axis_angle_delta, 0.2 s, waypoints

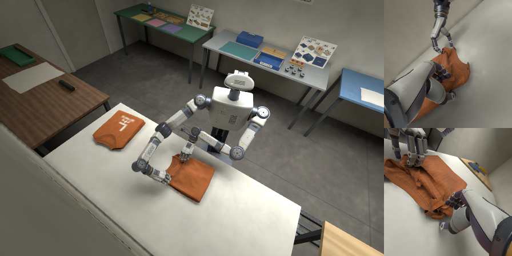R 590 -348 29, -4 19 -98, -2 98 19, 49, tips 15 15 124, 21 79 125, 4 79 125, -12 80 121, -27 82 109. L 389 -258 28, 21 -6 -97, -94 27 -22, 40, tips 15 -20 124, 21 -75 125, 4 -76 125, -12 -74 121, -27 -76 109. Base. Camera 1034 -132 1183, -63 -9 -77, -22 97 7

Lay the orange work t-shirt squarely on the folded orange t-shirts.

right position: -0.1 0.1 -1.1; rotation: -0.55 -0.72 0.43 0.1; gripper: 5.0; thumb: 0.0 -0.1 0.0; index: 0.0 0.0 0.0; middle: 0.0 0.0 0.1; ring: 0.0 0.0 0.0; little: 0.0 0.1 0.0
left position: 0.0 0.0 -0.9; rotation: -0.35 -0.79 -0.51 0.1; gripper: 4.3; thumb: 0.0 0.3 0.0; index: 0.0 -0.2 0.0; middle: 0.0 -0.1 0.0; ring: 0.0 -0.3 0.1; little: 0.0 -0.3 0.0
base: 0.0 0.0 0.0
